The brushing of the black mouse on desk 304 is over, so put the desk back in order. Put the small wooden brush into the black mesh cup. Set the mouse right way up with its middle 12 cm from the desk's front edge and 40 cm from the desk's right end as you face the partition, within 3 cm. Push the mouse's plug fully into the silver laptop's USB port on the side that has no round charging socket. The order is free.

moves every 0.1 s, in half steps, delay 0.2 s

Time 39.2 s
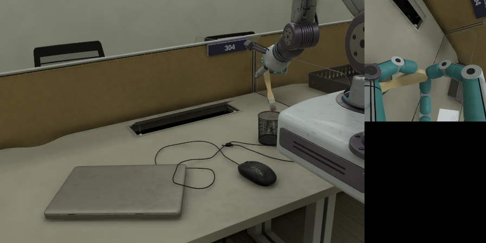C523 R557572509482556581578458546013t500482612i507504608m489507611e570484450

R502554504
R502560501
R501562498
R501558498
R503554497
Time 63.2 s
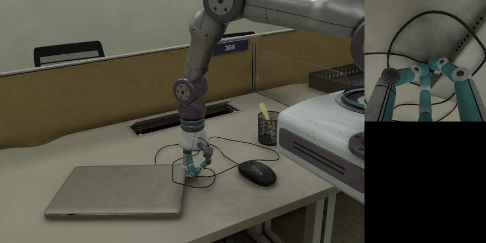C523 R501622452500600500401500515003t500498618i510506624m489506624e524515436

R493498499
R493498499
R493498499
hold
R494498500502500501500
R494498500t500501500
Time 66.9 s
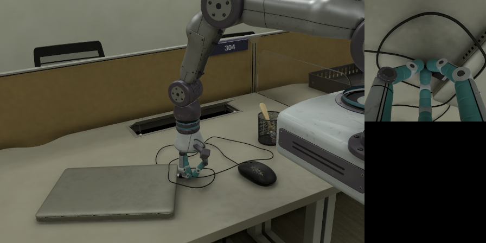C523 R499623452500600500400500509006t500490622i509505622m492505622e523517436

Rt500501500
hold
hold
R503488500t500495500i505503500m495503500
R501478498t500483500i515509500m485509500
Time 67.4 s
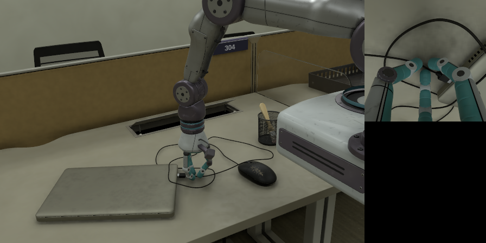C523 R501623452500600500400500509009t500489623i510506623m490506623e524516436

R501472498t500475500i525514500m475514500
R501472498t500472500i526515500m474515500
R497474500500502503500t500480500
R492478501503504505500t500488499
R486486501503506505500
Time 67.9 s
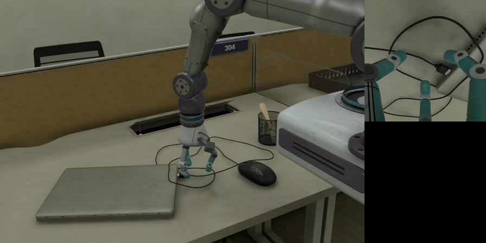C523 R501618452500600500400500509062t500462624i533519624m467519624e524512436

R484492500505508507500
R483498501505508507500
R485498503503508508500
R485498503503506508500
R484498500503506508500
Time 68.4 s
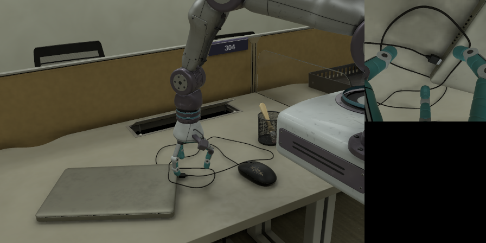C523 R496616453495600504401494515077t500454623i539523623m461523623e524509434

R483498501503508508500
R485498503503508508500
R485498503503508508500
R483498501503506508500
R483498501503506508500
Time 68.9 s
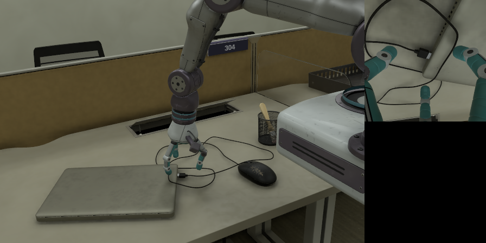C523 R491615453488599508403487521077t500454623i539523623m461523623e523510433

R483498501503506508500
R486500501503508508500
R486502501503508508500
R490508502502506507500
R494514500
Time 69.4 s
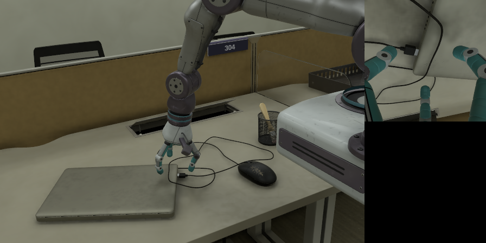C523 R487616454482598511406480527078t500454623i539523623m461523623e522511432

R500516500
R503516500
hold
R502504501
hold
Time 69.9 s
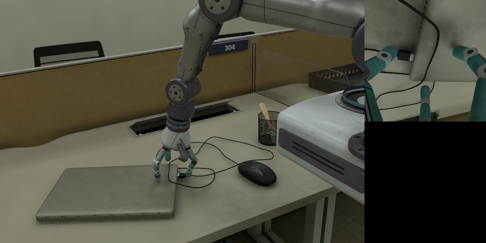C523 R486619454481597512406478528078t500454623i539523623m461523623e521514432

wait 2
R504502501
R504504501
R504506501
R504508501
R504510501
R506512502
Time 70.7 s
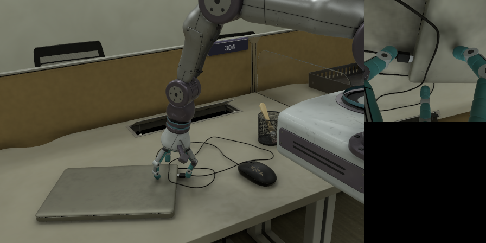C523 R485620454480597512407477528077t500454623i539522623m461523623e521514432

Ri502501501
Ri503502501
hold
Ri505503502
Ri506503502
R513510509i507504502
R518510510i508504502
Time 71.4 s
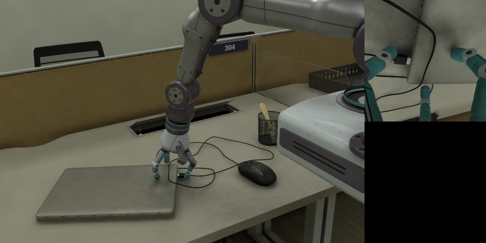C523 R485620453479597512407477528075t500454623i536521622m461523623e521515431

R518510510501498498500i508505502
R516510509503496500500
R513510509504494501500i507504502
R512510508504492501500
R511510509504494501500
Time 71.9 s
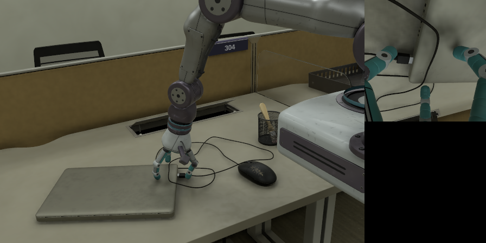C523 R486620453478597513407475527078t500454623i540523623m461523623e521514432

hold
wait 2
Rt500505500i498499500m504498500
Ri497498500
hold
Rt500502500m502499500
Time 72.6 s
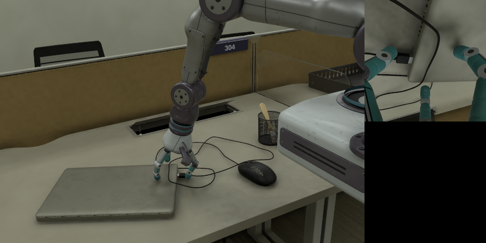C523 R485620453475596515407472525077t500455623i540523623m461523623e521514431

Rt500506500i492495500m507496499
hold
Rt500508499i490494500m507496499
Rt500501500i496498501m496502501
Ri496498501
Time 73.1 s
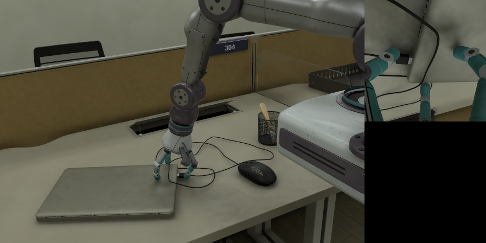C523 R485620453476596515407472525069t500458623i539523622m468518622e521514431

Ri495497502
hold
Ri494496502
Ri493496501
R512510513501498498500t500497500i495497501m498501500
